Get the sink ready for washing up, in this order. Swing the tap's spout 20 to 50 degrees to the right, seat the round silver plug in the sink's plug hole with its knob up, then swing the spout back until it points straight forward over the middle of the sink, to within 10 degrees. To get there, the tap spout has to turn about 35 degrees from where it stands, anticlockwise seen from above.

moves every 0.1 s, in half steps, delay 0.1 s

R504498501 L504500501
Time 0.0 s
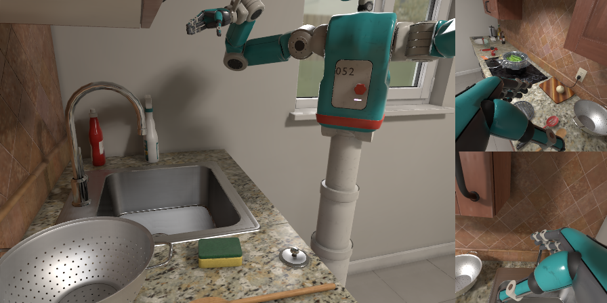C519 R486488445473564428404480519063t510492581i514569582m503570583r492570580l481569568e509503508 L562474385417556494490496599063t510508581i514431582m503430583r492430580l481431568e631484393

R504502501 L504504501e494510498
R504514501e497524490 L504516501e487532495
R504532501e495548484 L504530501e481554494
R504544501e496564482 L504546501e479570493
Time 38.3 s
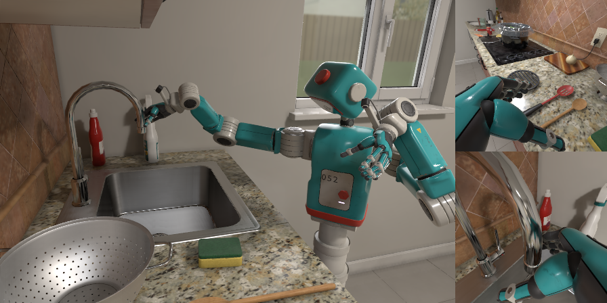C519 R438551465434561457445500584063t510492581i513568583m503570583r492570580l481568568e502564494 L562550384417556494490496599063t510508581i514431582m503430583r492430580l481431568e614572388

R523496493i501502499
R532494513
R552494534
R567492546
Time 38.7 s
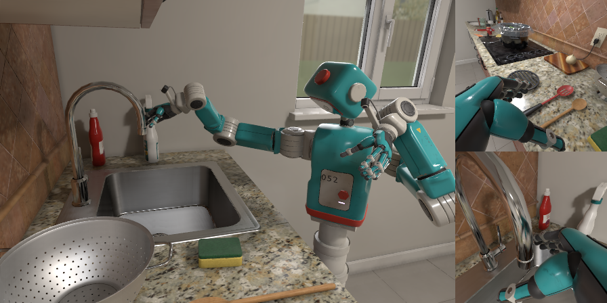C519 R444551464434561457445500584063t510492581i514567583m503570583r492570580l481568568e502564494 L562550384417556494490496599063t510508581i514431582m503430583r492430580l481431568e614572388

R576490551
R572490548e523500550
R555492536e516506533
R535496522i500502499
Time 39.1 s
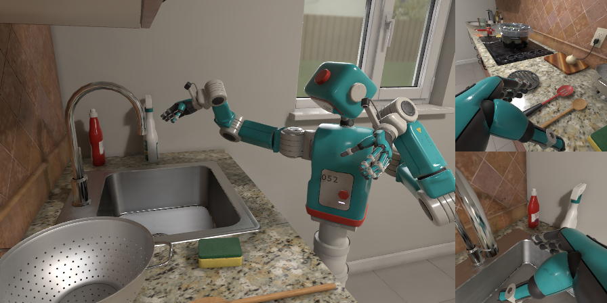C519 R458549474434561457445500584063t510492581i514567583m503570583r492570580l481568568e507564507 L562550385417556494490496599063t510508581i514431582m503430583r492430580l481431568e614572388

R517498512
R509498505
hold
hold
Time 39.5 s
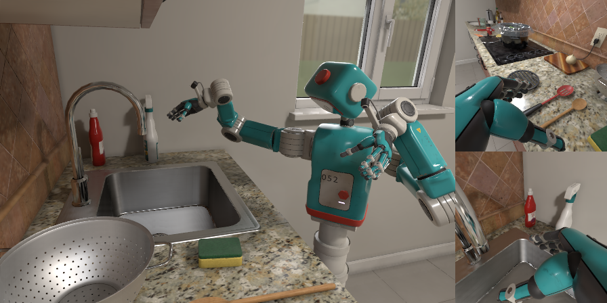C519 R461549476434561457445500584063t510492581i514567583m503570583r492570580l481568568e509565510 L562550385417556494490496599063t510508581i514431582m503430583r492430580l481431568e614572388

hold
hold
hold
hold
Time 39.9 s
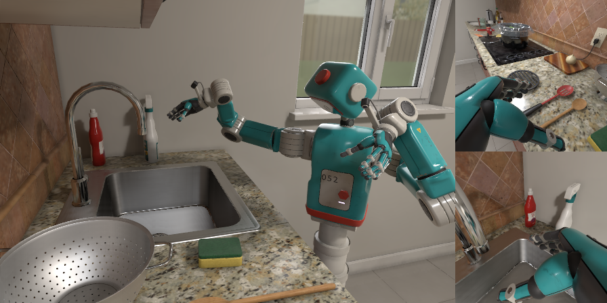C519 R461549476434561457445500584063t510492581i514567583m503570583r492570580l481568568e509565510 L562550385417556494490496599063t510508581i514431582m503430583r492430580l481431568e614572388

hold
hold
hold
hold
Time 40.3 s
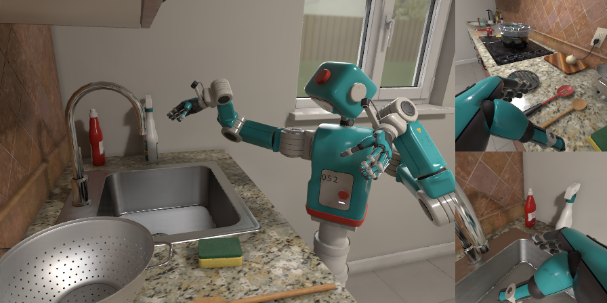C519 R461549476434561457445500584063t510492581i514567583m503570583r492570580l481568568e509565510 L562550385417556494490496599063t510508581i514431582m503430583r492430580l481431568e614572388

done
